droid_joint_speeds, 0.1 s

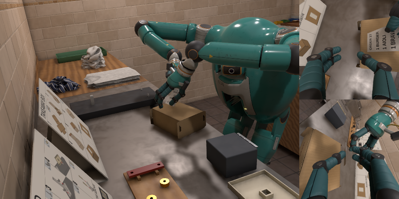R joints 108 72 -98 140 -1 -38 123, 462 -8 168, 60 72 -35, 51 -1 86, 14, tips 0 -17 145, 12 15 147, -12 15 147. L joints 99 58 -66 97 97 -62 56, 558 40 149, 21 -50 -84, -97 2 -26, 39, tips 0 28 145, 12 -28 146, -12 -28 147. Torso joints 440. Base. Camera 1151 813 542, -52 -77 -36, -81 59 -10

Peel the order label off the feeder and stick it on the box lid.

[0.00, 0.01, 0.00, -0.02, 0.00, 0.03, -0.01, 0.89, 0.000, 0.000, 0.000, 0.000, 0.000, 0.000, 0.000, 0.000, 0.000, 0.00, 0.01, 0.00, 0.00, 0.00, 0.00, -0.01, 0.69, 0.000, 0.000, 0.000, 0.000, 0.000, 0.000, 0.000, 0.000, 0.000, 0.000, 0.000, 0.000, 0.00]
